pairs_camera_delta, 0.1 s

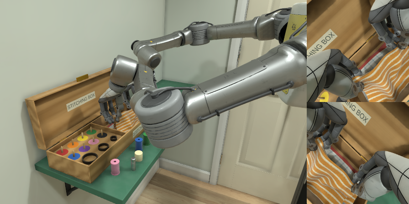R -90 21 1013, 16 93 33, -96 6 28, 0, tips 18 46 133, 26 59 136, 6 59 135, -11 53 132. L -146 68 897, 15 95 29, 80 6 -60, 0, tips 18 -48 132, 26 -63 135, 6 -62 134, -11 -58 131. Base. Camera 498, 3 -92 -39

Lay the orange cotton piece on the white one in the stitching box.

R: position x=-9 y=+8 z=+7 rotation rx=+0.0 ry=+0.0 rz=+0.2 grip=+1 thumb thumb_x=+1 thumb_y=+16 thumb_z=-6 index index_x=-3 index_y=-13 index_z=-5 middle middle_x=+0 middle_y=-4 middle_z=-2 ring ring_x=+0 ring_y=+0 ring_z=+0 | L: position x=-9 y=+8 z=+7 rotation rx=+0.1 ry=-0.1 rz=+0.2 thumb thumb_x=+0 thumb_y=-12 thumb_z=-5 index index_x=-3 index_y=+10 index_z=-4 middle middle_x=+0 middle_y=+3 middle_z=-1 ring ring_x=+0 ring_y=+0 ring_z=+0 | base forward=+0 left=+0 turn_left=+0.0
